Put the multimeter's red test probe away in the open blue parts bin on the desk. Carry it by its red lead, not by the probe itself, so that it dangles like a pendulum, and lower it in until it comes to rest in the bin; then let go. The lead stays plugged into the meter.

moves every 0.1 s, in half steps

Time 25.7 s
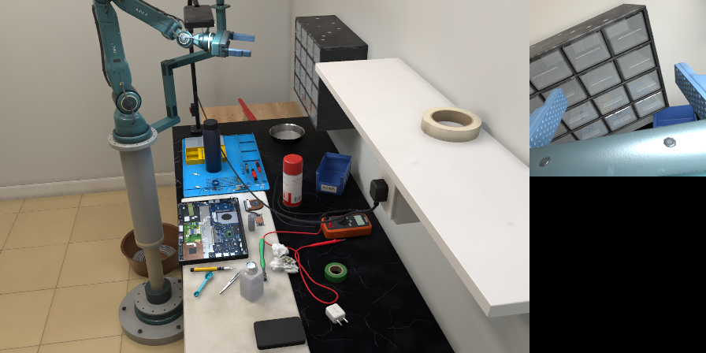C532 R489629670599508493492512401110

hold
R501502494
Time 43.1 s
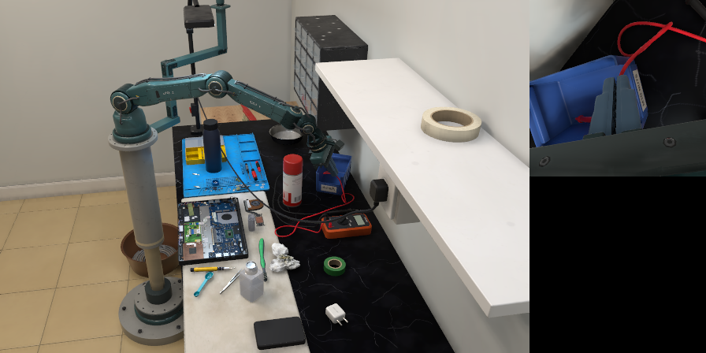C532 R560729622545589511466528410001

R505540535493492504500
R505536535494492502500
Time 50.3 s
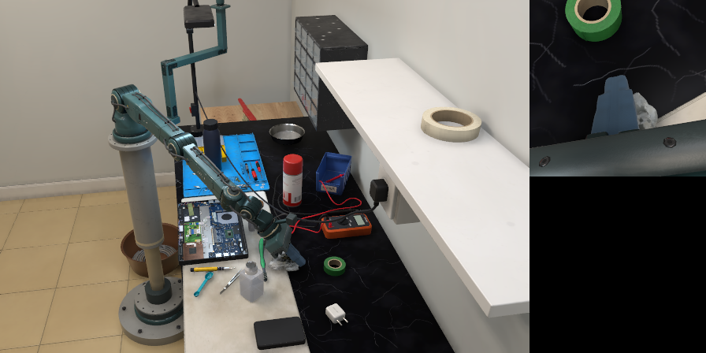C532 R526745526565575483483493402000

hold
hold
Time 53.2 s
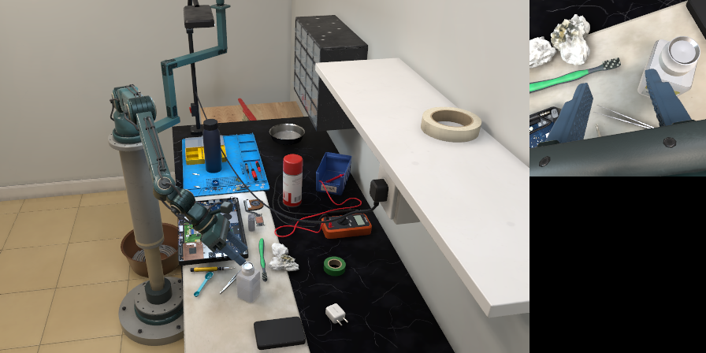C532 R485728514569571487496486401055

R493484504
R484466508
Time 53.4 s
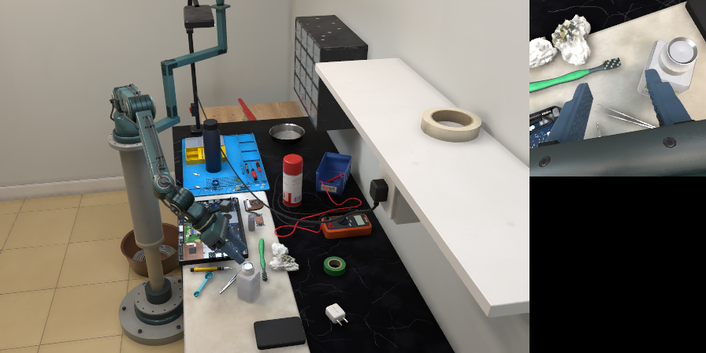C532 R484726514569571487496485401055

R479452512
R473440515
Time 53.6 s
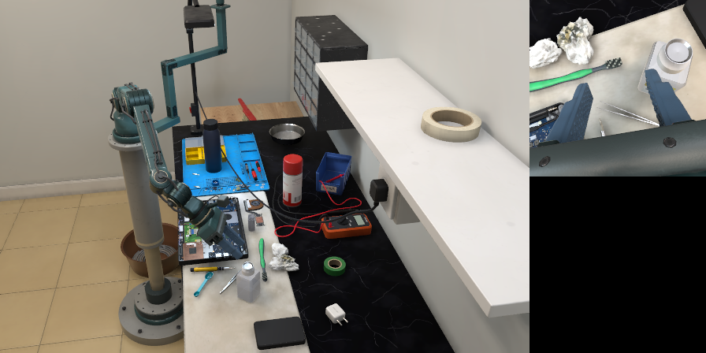C532 R482722515569571486496485401055

R474444516
R480454514
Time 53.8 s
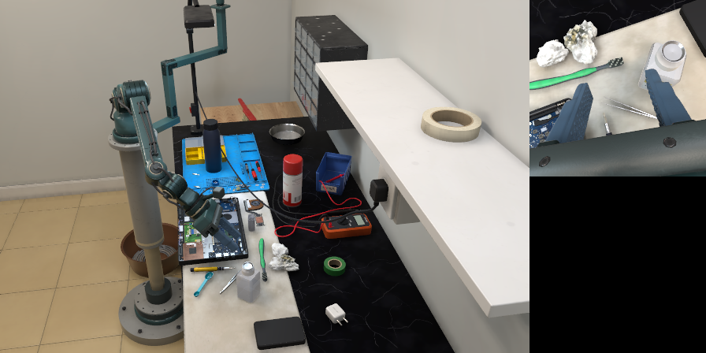C532 R479716516569571486496485401055

R488472510
R494488505
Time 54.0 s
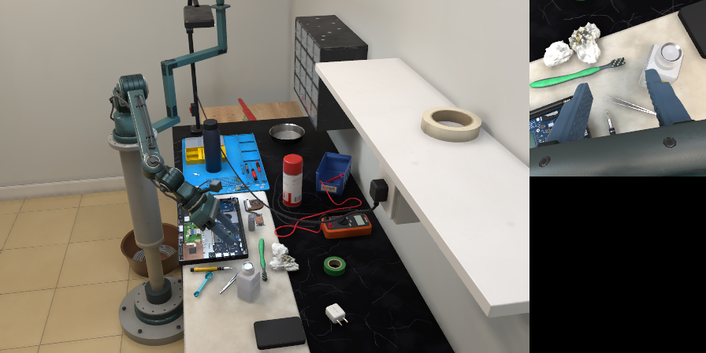C532 R478713518569571487496485401055

hold
hold
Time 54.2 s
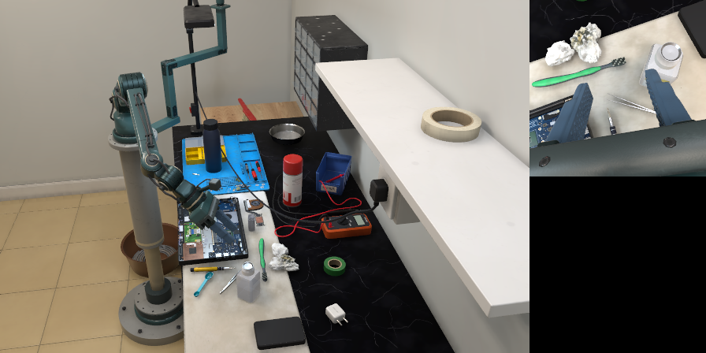C532 R478712518569571487496485401055

hold
hold
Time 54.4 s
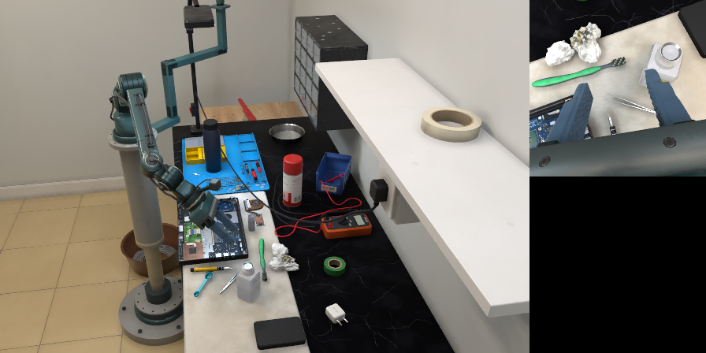C532 R478713518569571487496486401055

hold
hold
